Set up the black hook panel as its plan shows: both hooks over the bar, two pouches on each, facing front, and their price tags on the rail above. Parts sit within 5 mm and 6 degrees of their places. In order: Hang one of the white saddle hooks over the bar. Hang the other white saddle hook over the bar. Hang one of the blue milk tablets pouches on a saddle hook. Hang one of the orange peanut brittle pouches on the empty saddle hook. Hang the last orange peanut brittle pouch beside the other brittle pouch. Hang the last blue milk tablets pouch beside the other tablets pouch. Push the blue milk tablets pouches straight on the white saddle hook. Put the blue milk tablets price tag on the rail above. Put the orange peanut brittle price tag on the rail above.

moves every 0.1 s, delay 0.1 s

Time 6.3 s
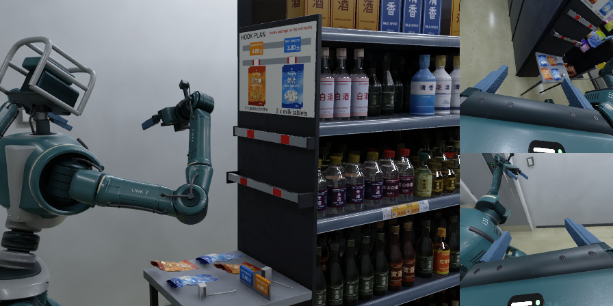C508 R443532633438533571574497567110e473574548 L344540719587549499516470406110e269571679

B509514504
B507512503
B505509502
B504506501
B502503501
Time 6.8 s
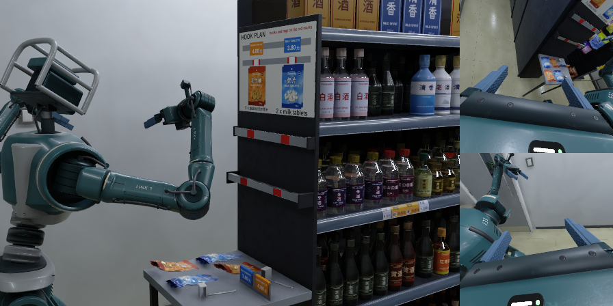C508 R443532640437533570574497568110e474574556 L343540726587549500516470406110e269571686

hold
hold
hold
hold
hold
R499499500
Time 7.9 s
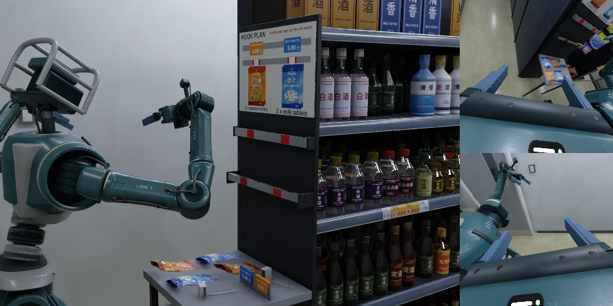C508 R440529641434526571572495569110e474573555 L343540726587549500517470406110e269571685

R490484503509498506500e500498492
R490482503510499508500e500496491
R491479504511499509500e500497490
R493477505512500511500e500495490
R496476505512502512500e500495489
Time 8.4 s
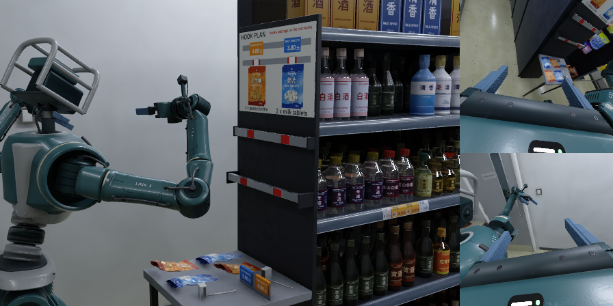C508 R435518643430501572571492569110e474571550 L343540726587549500517470406110e269571686

R501476505512504514500e499495488
R507476506511506515500e498495487
R513479508510509516500e498494487
R520483510509512518500e498496486
R528488511506515518500e498497487
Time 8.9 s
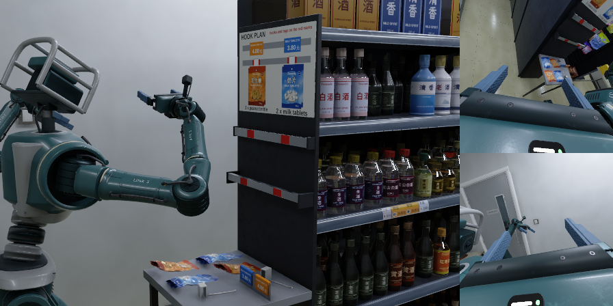C508 R440506648446467578582502558110e473568543 L343541726587548500517470406110e269571685

R536494511503519518500e497494485
R542503511501521519500e496493484
R548513510498523519500
R553525508493525518500
R554535504490526517500e495493484
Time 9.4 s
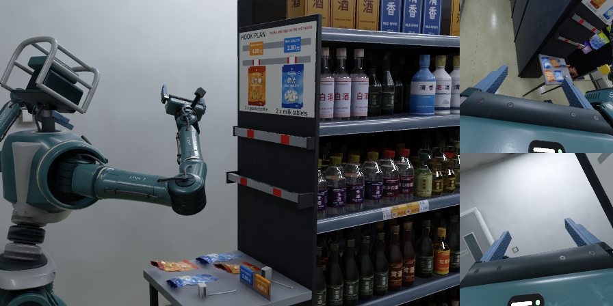C508 R464511653495458591592533520110e471564535 L343540726587549500517470406110e268571685

R553544499487527516500e495495486
R552555493482527515500e495496486
R547561485479526514500e495497487
R541566479477524514500
R534567472476522513500
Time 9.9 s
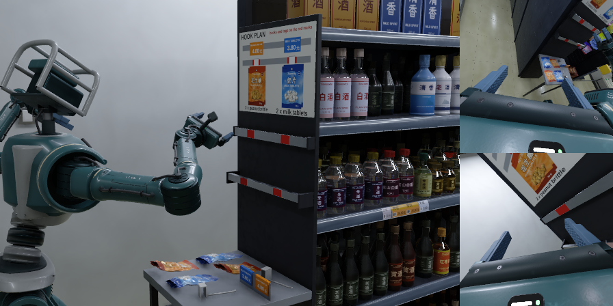C508 R491541648548496587575553461110e468563527 L343540726587549500517470406110e269572687

R525568466474521512500
R517567461473518512500
R510562458473515511500
R505557457474513511500
R499550457476511511500
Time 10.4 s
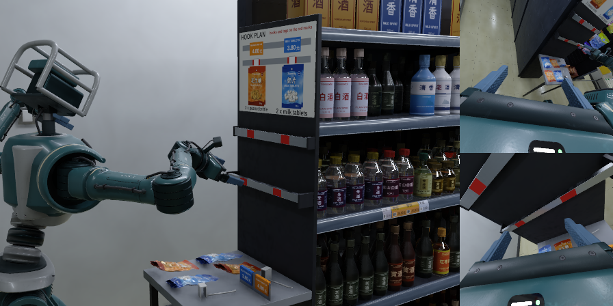C508 R500577626568546557545535418110e464561520 L343540726587549500517470406110e269572686

R495543459477509510500
R492536462479507509500
R492528466482506508500
R492522472485505507500
R493517478489503505500
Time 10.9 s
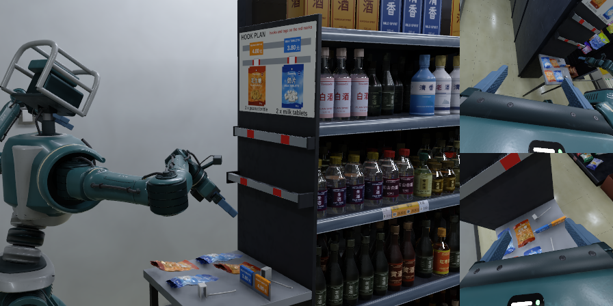C508 R496595606564572525530507405110e462561516 L343540726587549500517470406110e269572686

R494512483492502504500
R496507490495502503500e500495499
R498502496e501495500
R500500500499500500500e500499500
hold
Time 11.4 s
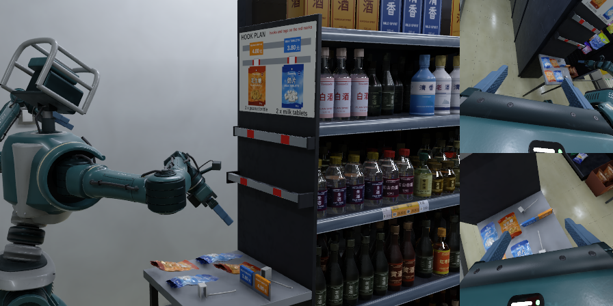C508 R494599600562577517527500404110e461560515 L343541726587548500517470406110e269571686

hold
R498504500501504500460
R497509501501508500460
R496511501500508501460
R496511501500508501460
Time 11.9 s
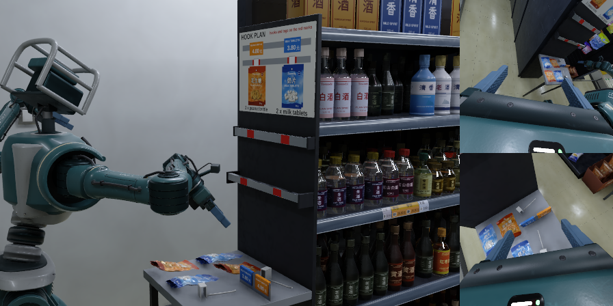C508 R493602601563577513519501402087e464561519 L343540726587549500517470406110e269571686

R495513501501510501460
R494516502501513502460
R492519502501516502466
R491521503501518502500
R490522503501518502500
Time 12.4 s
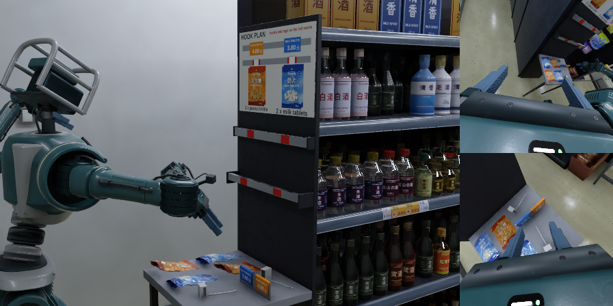C508 R489611602561579498492503400042e469566529 L343540726587549500517470406110e269571686

R490522503501518502500
R490522503501518502500
R490522502501518502500
R491521502501519502500e505505523
R491520502501519503500e506495522
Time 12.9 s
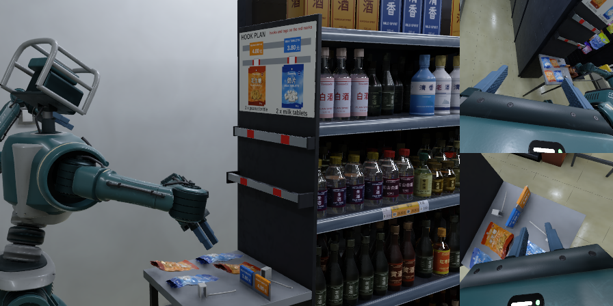C508 R483624603554581478458504409035e472572542 L343540726587549500517470406110e269571686

R491519502501518503500e505493521
R491519502501518502500e504495520
R491519502501518502500e503496520
R492519501501518502500e502495519
R493517500501518502500e502495514
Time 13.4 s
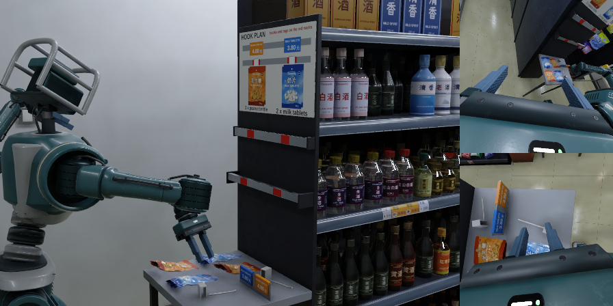C508 R479635604540584463429503430035e474569553 L343540726587549500517470406110e269571686

R493516500502519502500e500505510
R493516499502519503500e499510505
R494516498501518503500
R496514498501516502500
R498511497501514501500
